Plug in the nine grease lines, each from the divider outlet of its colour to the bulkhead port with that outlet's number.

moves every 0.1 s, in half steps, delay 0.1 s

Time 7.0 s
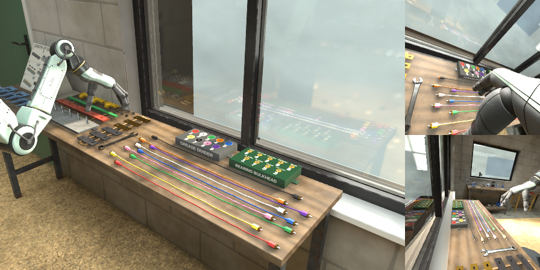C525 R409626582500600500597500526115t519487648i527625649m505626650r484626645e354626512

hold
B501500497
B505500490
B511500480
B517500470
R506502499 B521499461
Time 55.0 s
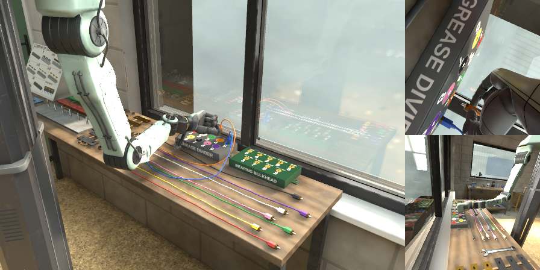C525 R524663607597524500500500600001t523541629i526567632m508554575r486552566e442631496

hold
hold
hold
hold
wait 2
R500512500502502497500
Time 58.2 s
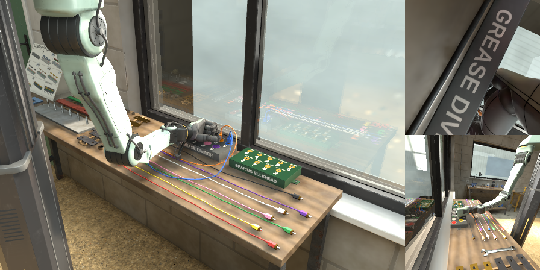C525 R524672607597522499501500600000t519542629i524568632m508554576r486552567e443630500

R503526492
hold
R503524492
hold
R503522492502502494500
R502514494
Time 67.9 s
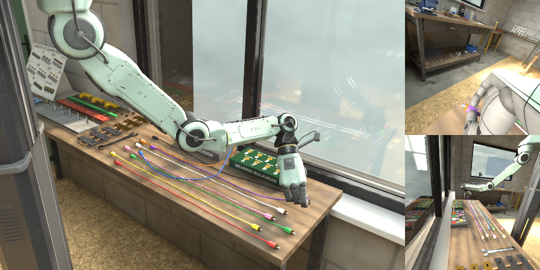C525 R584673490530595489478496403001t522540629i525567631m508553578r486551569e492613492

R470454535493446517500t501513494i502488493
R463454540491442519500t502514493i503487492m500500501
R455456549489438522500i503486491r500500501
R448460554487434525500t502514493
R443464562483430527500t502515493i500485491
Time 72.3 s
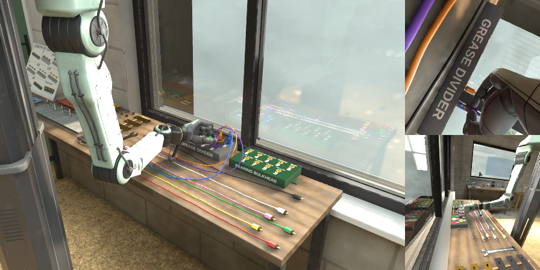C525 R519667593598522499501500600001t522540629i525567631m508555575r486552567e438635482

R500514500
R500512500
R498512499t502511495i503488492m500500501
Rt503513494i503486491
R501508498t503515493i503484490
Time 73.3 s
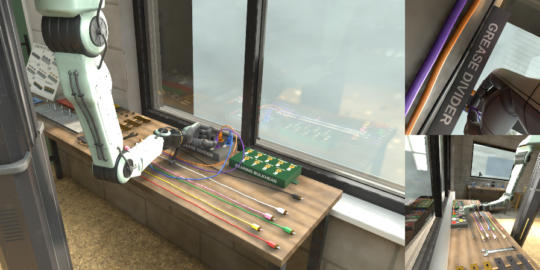C525 R519670593598522499501500600001t521540629i525567631m508555576r486552567e438635483

R501508498t507531480i507472476
R501510498t507532480i507470476
R501512498
R500514497t508532479r500500499
R501516496i508470475
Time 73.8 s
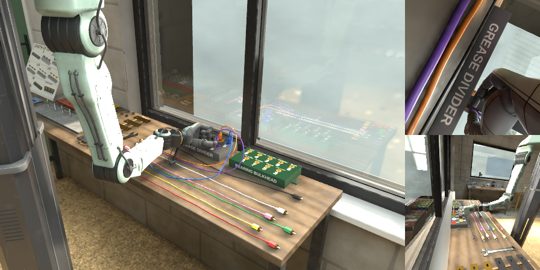C525 R519671593598522499501500600000t520541629i524567632m508555576r486551568e438635483

R501518496
R501520496
R501524496
R502526494t507531479i508470476
R502524494
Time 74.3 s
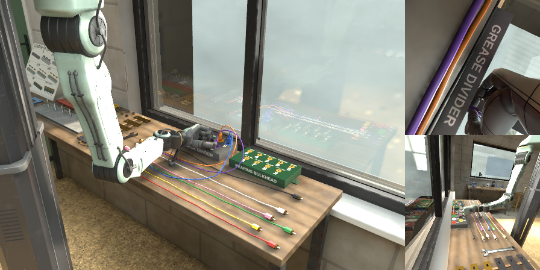C525 R519672593598522500501500600000t520542629i524567632m508555576r486551567e438635484

R502524494
R502524494497502500500
hold
hold
R502514497
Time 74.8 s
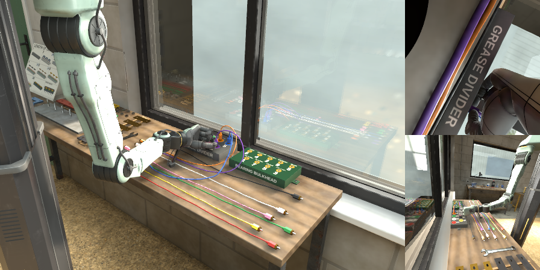C525 R519672592598522499501499600000t519542629i524567632m508555576r486551567e438634484

R501504498497500500500
R501500498
R501496498
R501494498
hold
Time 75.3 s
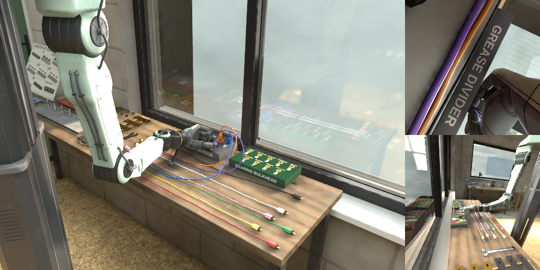C525 R519672592597522499501500600000t520542629i524567632m508555576r486551567e438635483

hold
hold
hold
R500498500
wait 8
Rt504522487i505478485
Rt501505497i501494497
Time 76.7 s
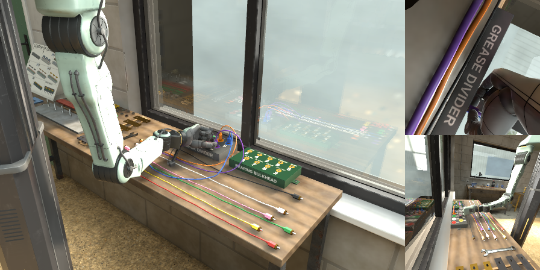C525 R519672592598522499501500600000t521542629i524567632m508555576r486551567e438635483

Rt500499500i500501500
hold
Rt500499500i500501500
Rt500499500i500501500
Rt500496500i499504500
Rt501492500i499510499m500499505r500498505
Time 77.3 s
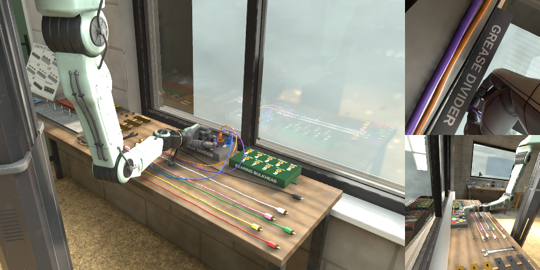C525 R519672592598522499501500600003t521540629i524569632m508555576r486551567e438635483

Rt501492500i499511499m500498509r500498506
Rt501497500i499506499m500498509r500499506
Rt501501500i500501499m500499508r500499507
Rm500500505r500499506
Rm500500504r500499505
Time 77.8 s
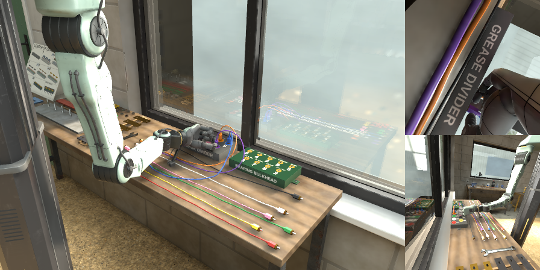C525 R519672592598522499501500600013t522534629i523579631m508552587r487549576e438635483

R497500500t500501500i500499500
R492500501
R478496499r500500501
R464486499502504504500
R451472496505510511500
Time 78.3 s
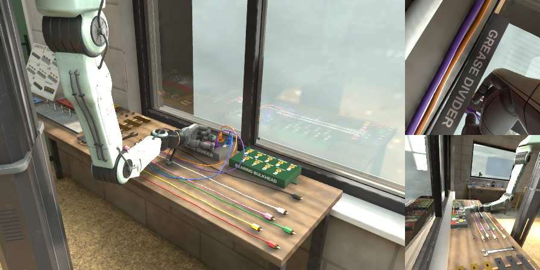C525 R517671593598522499501500600011t522535629i523578630m508552589r486548579e437635483

R450454491508518520500
R465440477511532533500
R484434461517546542500
R504442444520558544500
R520454428522566541500
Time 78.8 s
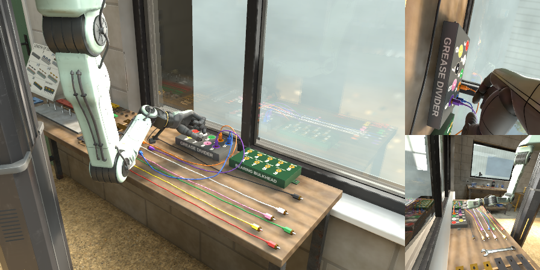C525 R506659586587545480525494597011t522535629i523578630m508552589r486548580e435635483

R533466417525570538500
R540474411528572533500
R545482404530574527500
R547488401531574522500
R548492399531574518500
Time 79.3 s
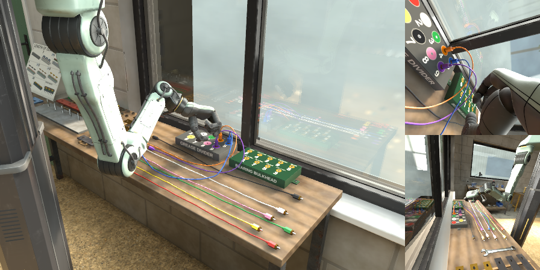C525 R513652563543578455580491560011t522535629i523578630m508552589r486548580e440633490

R551496399532576514500
R552502397531576508500
R552504397532576504500
R554508396531578498500
R554510396531578495500
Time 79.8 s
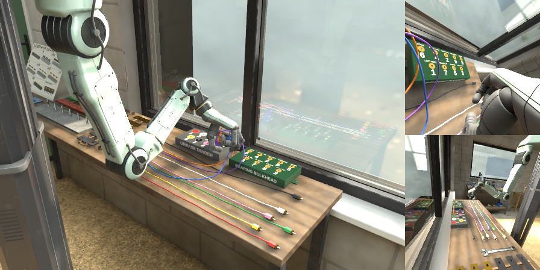C525 R525653533501595470599494484011t522535629i523578630m508552589r486548580e447633487

R554512396529576491500
R552516397525578486500
R554520398523578482500
R553520400521578481500
R553524403518578479500
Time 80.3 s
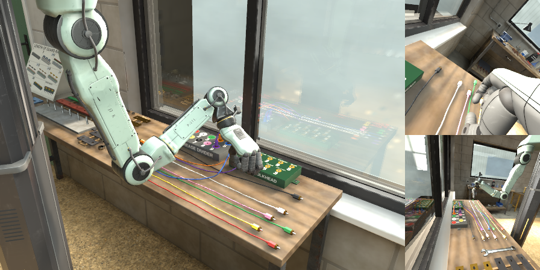C525 R539658507500600498562498422011t522535629i523578630m508552589r486548580e452633482

R553528407515578476500
R552532412512578474500
R549536415507578473500
R548538424506574475500
R543542435502570477500
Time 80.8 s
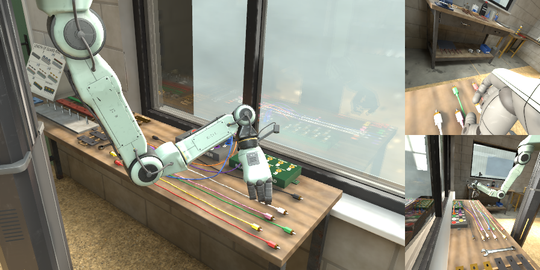C525 R554666483524597503494504400011t522535629i523578630m508552589r486548580e460631479

R535540451500560480500
R526538467500548483500
R517532480501536488500
R511522488500524493500
R506512495501512496500
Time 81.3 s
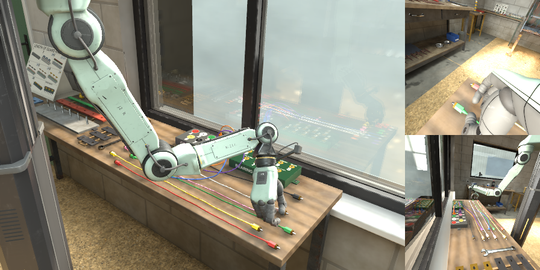C525 R562677472537592489451510414011t522535629i523578630m508552589r486548580e471628479

hold
hold
R501500498499500502500
R511506491494498508500
R523516485489498515500
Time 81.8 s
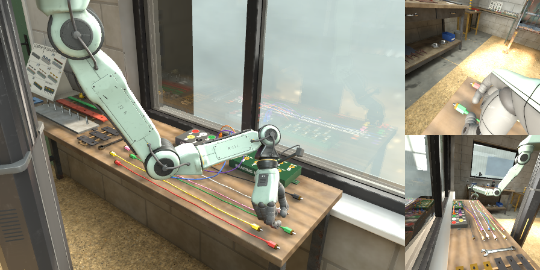C525 R563678472537592488448510415011t522535629i523578630m508552589r486548580e473627479

R525522486491498513500
R518526489494498508500
R507522493496500505500
R502516497
hold
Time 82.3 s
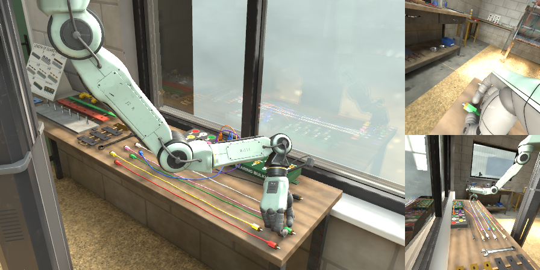C525 R567684468529594482448499414011t522535629i523578630m508552589r486548580e482622481

R502502501
hold
hold
Rt500501500i500498500
Rt500504500i501495500
hold
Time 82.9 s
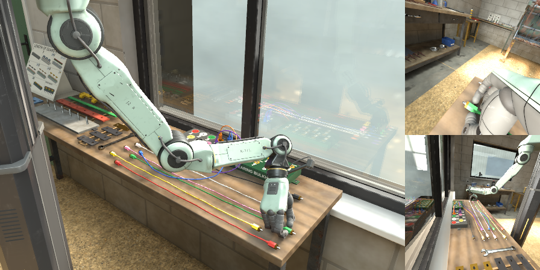C525 R568685468529594482448499414011t522535629i523577630m508552589r486548580e482621481

Rt500504500i501495500
Ri500495500
Ri500495500
Rt500502500i500495500
Rt500500499i500499499
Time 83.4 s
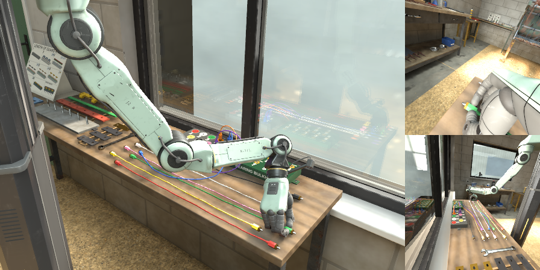C525 R568685468529594482448499414002t522540629i524570631m508552589r486548580e482621481

Rt500502498i500498498m500500498r500500498
Rm500500496r500500496
Rt501504499i501496499
R500498500m500500496r500500496
R500494500t501505499i501495499m500500496r500500497
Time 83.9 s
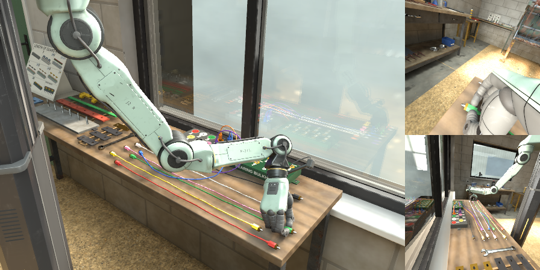C525 R568685468529594482448499414001t522540628i525568630m508552586r487548576e482621481

R500488500t501506498i501495498m500500496r500501497
R500482500t501507497i501494497m500500496r500501497
R500476500t501506498m500500496r500501497
R500474500t500504499i500496498r500501497
R498482499m500501498r500501498
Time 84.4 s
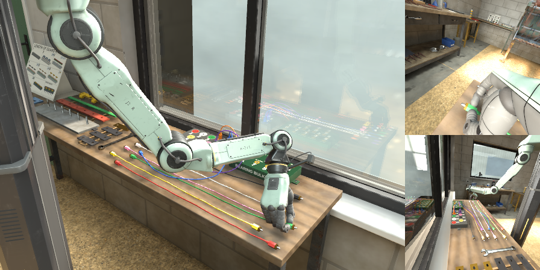C525 R568680468529594482448500414000t523541629i525568631m508552579r486550571e482622481

hold
Rm500501500
hold
R502498501500498500500t501504498i501495497m500500501
R498482506499486502500t501507497i502492496
R493462513498472503500t501509496i502490495m500500499
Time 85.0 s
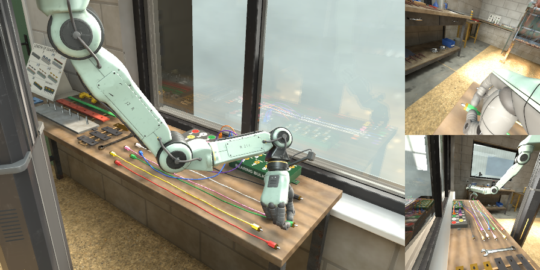C525 R568678469529594483450499413001t522541629i524568631m508553579r486550570e482622481

R484448525498458506500m500501498r500501499
R479442539499446512500t501512494i502488493r500501498
R472442556497438518500t502514493i503487492m500500498
R464444570498430520500t502515493i503486492m500500499
R459450584495426524500i502485491
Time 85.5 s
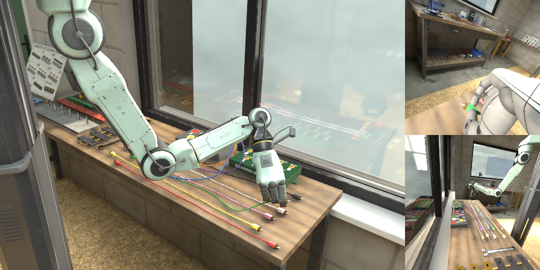C525 R562663480524597494496495400000t523542629i528568631m508554576r486551568e469628481

R453454595490424527500t502515492m500500501r500500501
R450460602486424529500t503516491i498485490
R450466607483424530500
R449470611479424529500t504517491i504483489m500500501
R447474614476424527500
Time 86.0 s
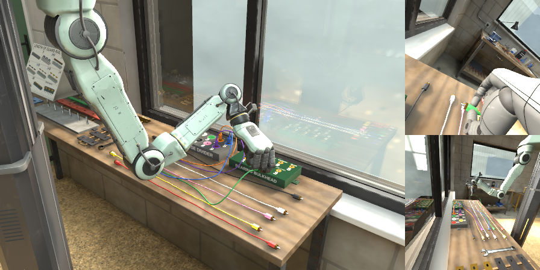C525 R548652507502600490564492424000t522542629i524568632m508554577r486551569e460630485

R446478619471426523500t504518490i504482488
R446482622469426519500
R447486624466426513500t503519489i504481487m500500499
R446490626464426509500
R447492627462426502500t504520489r500500499
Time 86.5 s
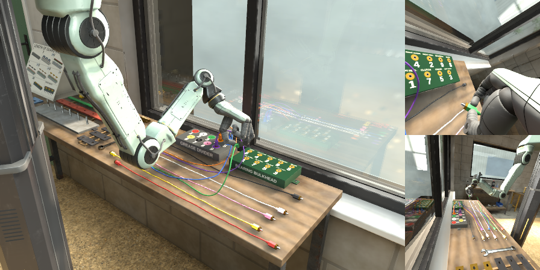C525 R533646538502591459599492487000t522542629i525568632m508554577r486551569e456629496

R447494627462426497500t504521489i504480486m500500499
R447500627464426491500
R450502627466428485500
R454508625467428481500
R457514624470428476500
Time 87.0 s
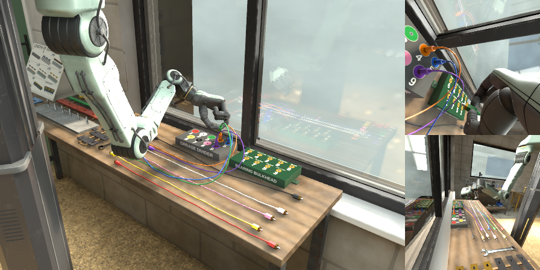C525 R520644572544570443583493556000t522542629i524568632m508554576r486551568e447627506

R459524621474428471500
R464532617476426468500
R474542607479430468500
R485550593486436468500
R497556569490446473500
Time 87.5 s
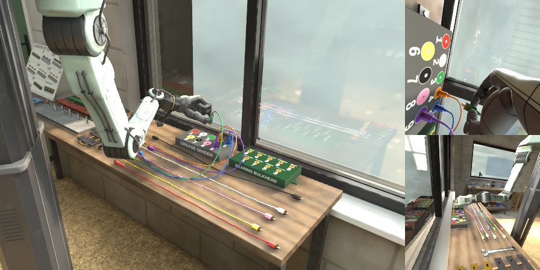C525 R513649602586541469536496593000t522542629i524568632m508554576r486551568e439627506

R507560545492458480500
R510552524495472486500
R510538510497482493500
R508522503500490497500
Rt504520489
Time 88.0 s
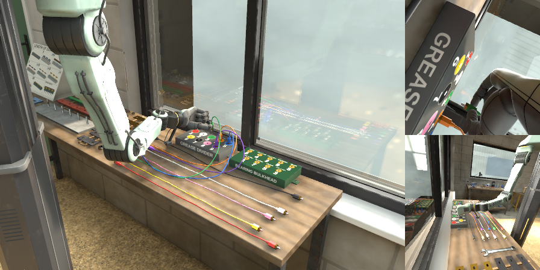C525 R515661615597523497503500600000t522542629i524568632m508554576r486551568e440629503

Rt504516492i504484489m500501499r500501499
Rt503511495i502488493m500501498r500501498
Rt503510496i502490494
hold
R500506500m500499501r500500501
